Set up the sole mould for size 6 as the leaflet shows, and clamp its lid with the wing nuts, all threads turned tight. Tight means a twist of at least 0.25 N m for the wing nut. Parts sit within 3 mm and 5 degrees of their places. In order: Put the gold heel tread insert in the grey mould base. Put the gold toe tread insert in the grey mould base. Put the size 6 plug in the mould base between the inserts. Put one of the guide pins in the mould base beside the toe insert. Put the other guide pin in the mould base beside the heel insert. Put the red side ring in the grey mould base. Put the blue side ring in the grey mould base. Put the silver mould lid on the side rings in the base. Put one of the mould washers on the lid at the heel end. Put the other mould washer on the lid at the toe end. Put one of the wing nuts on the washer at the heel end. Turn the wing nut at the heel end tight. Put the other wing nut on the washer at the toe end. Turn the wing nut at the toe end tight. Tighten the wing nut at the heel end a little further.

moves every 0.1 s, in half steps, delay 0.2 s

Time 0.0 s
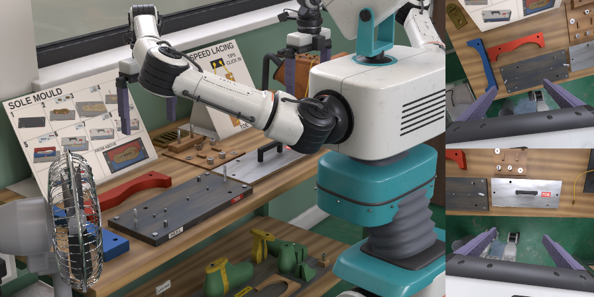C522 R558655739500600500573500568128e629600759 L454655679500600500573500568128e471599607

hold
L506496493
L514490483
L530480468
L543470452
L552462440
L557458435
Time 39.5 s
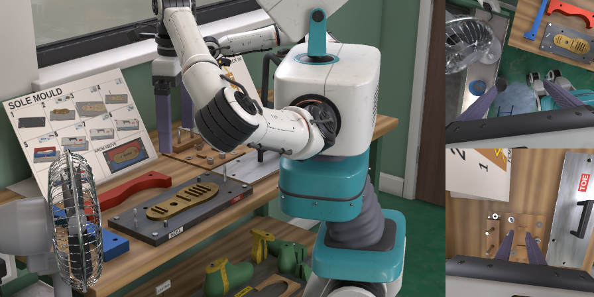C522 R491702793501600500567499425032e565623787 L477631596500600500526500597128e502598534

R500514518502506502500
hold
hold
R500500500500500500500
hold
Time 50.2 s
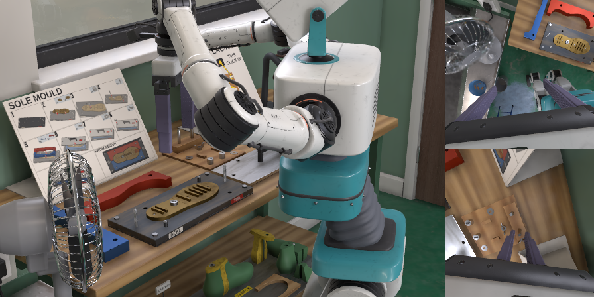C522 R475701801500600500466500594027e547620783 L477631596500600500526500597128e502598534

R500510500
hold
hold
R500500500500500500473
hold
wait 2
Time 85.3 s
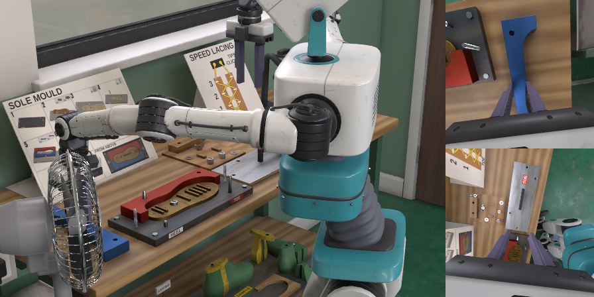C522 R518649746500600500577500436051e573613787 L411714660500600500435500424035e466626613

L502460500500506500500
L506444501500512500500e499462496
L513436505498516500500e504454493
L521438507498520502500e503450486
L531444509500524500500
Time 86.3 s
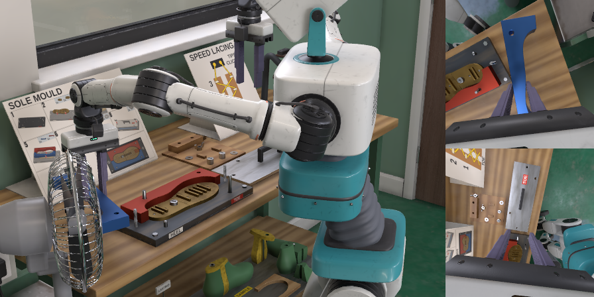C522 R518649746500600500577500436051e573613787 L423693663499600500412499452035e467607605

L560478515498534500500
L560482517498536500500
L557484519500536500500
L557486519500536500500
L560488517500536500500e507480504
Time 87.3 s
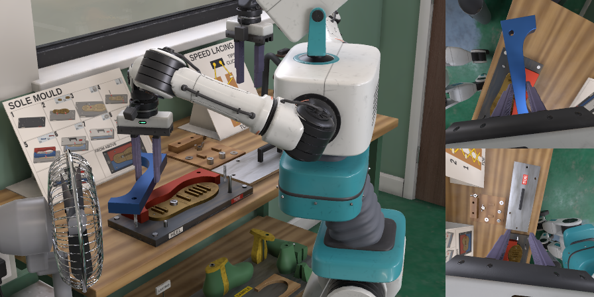C522 R518649746500600500577500436051e573613787 L458688674500600501403500525035e470598603

L569496521498536500500
L571498520500534500500
L569500519500530500500
L566502519500526500500e508494528
L553508518500522500500e508496528
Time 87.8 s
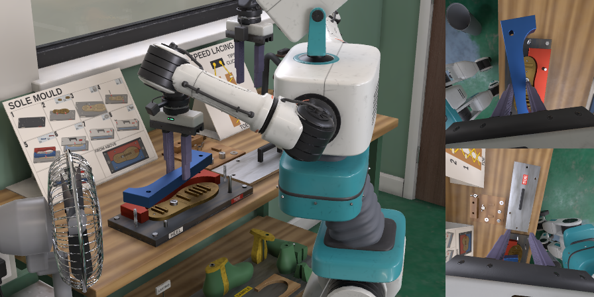C522 R518649746500600500577500436051e573613787 L475689679500600500415500553035e472597608

L540512513500516500500e505502524
L523514505500508500500e503506515
L510512502500504500500e500506508
L502506498e499502504
Le502498502
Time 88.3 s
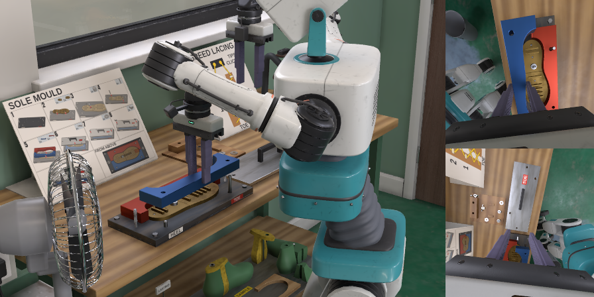C522 R518649746500600500577500436051e573613787 L485693682500600500423500564035e472598613

hold
hold
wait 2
L502494500
L504496501500502502500
L504502501
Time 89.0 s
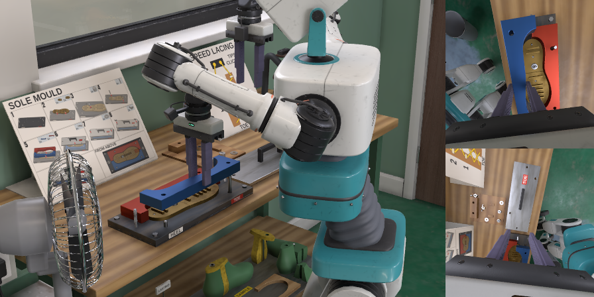C522 R518649746500600500577500436051e573613787 L485694682501600500423501564035e472598613

L502508500
L500508500
L500506500
L502514500
L504522499
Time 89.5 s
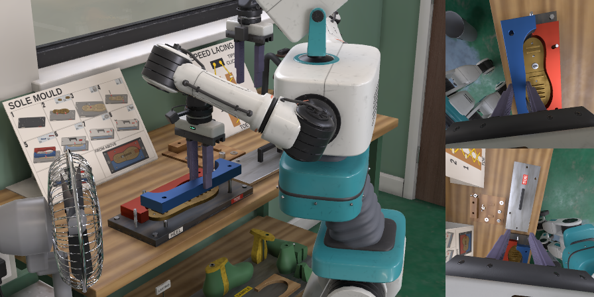C522 R518649746500600500577500436051e573613787 L485697682500600500424500565035e472600614

L502516498
L500506498
L500502500
L500502500
L500504500
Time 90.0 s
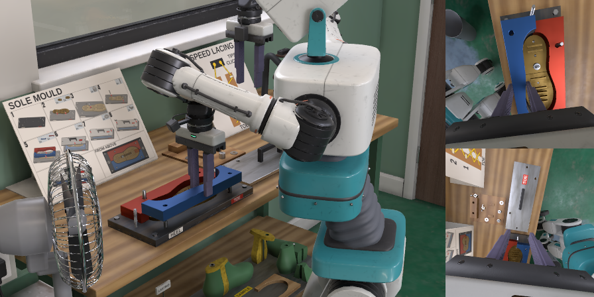C522 R518649746500600500577500436051e573613787 L486702682500600500424500565035e471602616

L498508500
L498506500
L500504502
L500506502
L500510500
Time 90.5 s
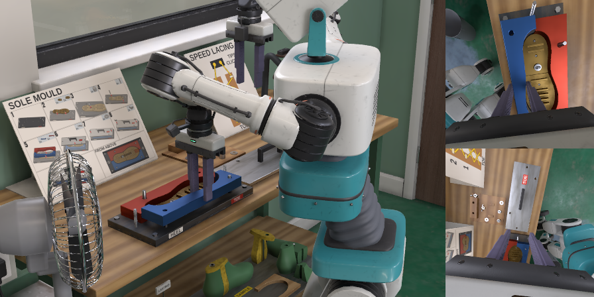C522 R518649746500600500577500436051e573613787 L485706682500600500424500565035e471604617

L500510500
L500506500
L500500500
L500498500
hold
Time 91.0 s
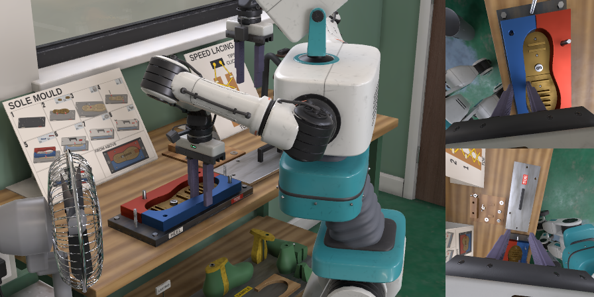C522 R518649746500600500577500436051e573613787 L485709682500600500424500565035e471606617

hold
L500504500500500498510
hold
hold
hold
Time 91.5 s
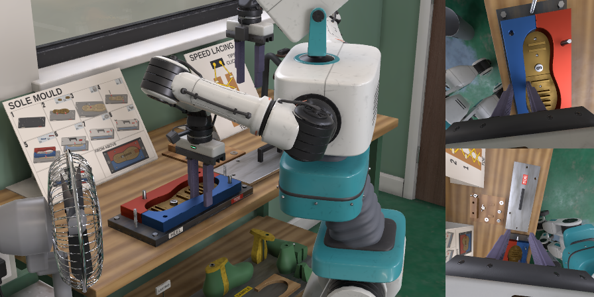C522 R518649746500600500577500436051e573613787 L485709682500600501424500565038e471606617

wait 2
L500496500
L500486500e504484499
L498474498e505478495
L499464494
L498458479
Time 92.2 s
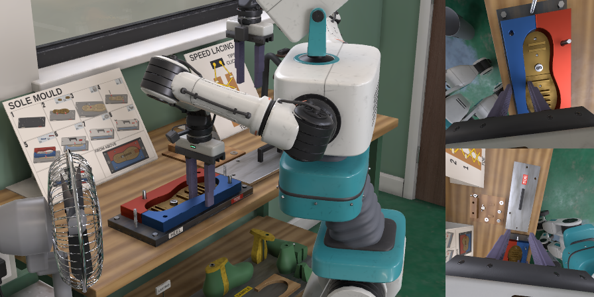C522 R518649746500600500577500436051e573613787 L485707682501600500424500565045e471604617

L495450456
L494444435
L491442420
L490444414
L491444410498500500500
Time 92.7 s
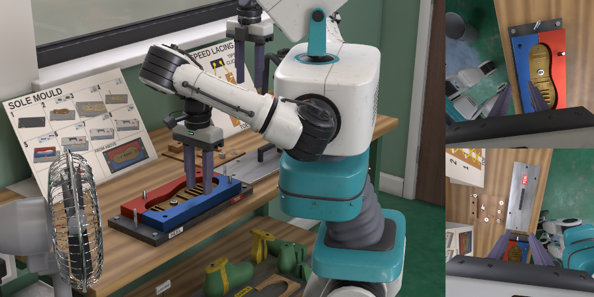C522 R518649746500600500577500436051e573613787 L484694671500600501424500565045e471595600

L492446408e522472398
L492448406e531478396
L490448406
L490448406
L490450406
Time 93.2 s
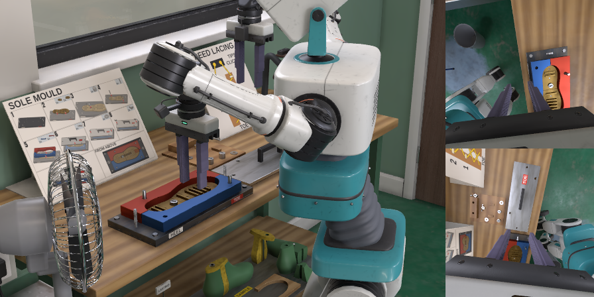C522 R518649746500600500577500436051e573613787 L481678645500600501424499565045e478589570

L490450406
L490450406e557518410
L490450406e559522419
L490448406
L490448406
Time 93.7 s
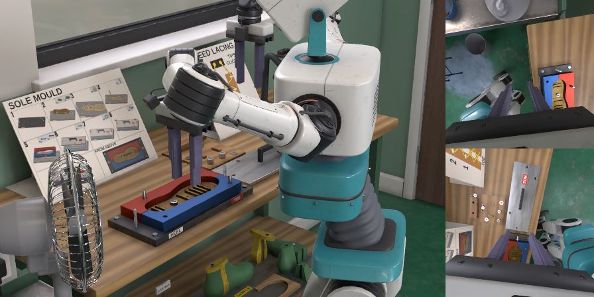C522 R518649746500600500577500436051e573613787 L479662617500600501424499565045e493595542

L489452412
L491458420
L493466437
L495476456
L495486474498500502500
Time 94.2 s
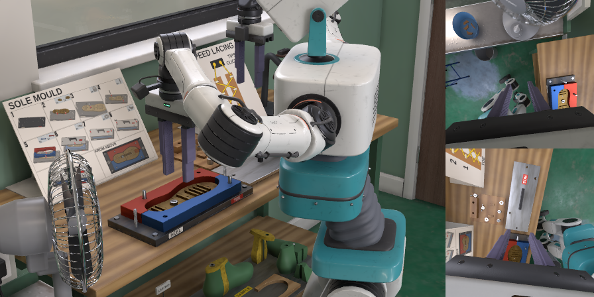C522 R518649746500600500577500436051e573613787 L476650595500600501424499565045e505606529

L498496489
hold
hold
R505516507500500498497
R511536515503500497492
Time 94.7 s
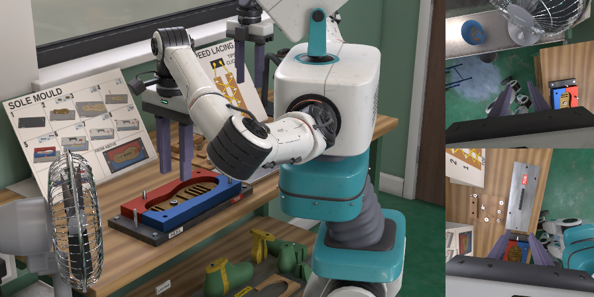C522 R518649746500600500577500436051e573613787 L476648591499600501424499565045e507607527

R517558524508500493500 L500500500
R524578532512500490489
R527590537517502487500
R528594541519502486500
R530594541518502483500
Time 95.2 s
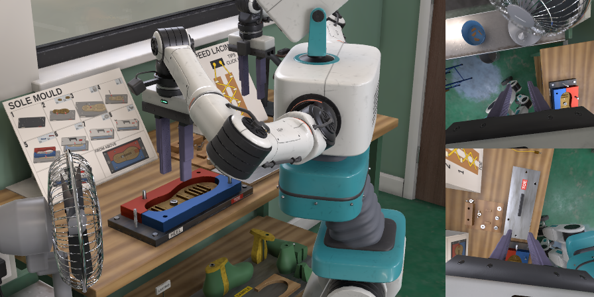C522 R523664752506600507577500436040e578620787 L476648591500600500424500565045e507607527

R530594539518502485500
R527584535515500489500
R522570529512500490500
R516552522510500494500
R507534514
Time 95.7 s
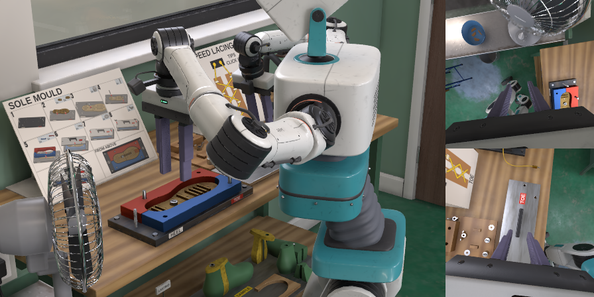C522 R531691763521595524576499435040e580626787 L476648591500600500424499565045e507607527

R505516507
hold
R498500500500500500500
hold
hold
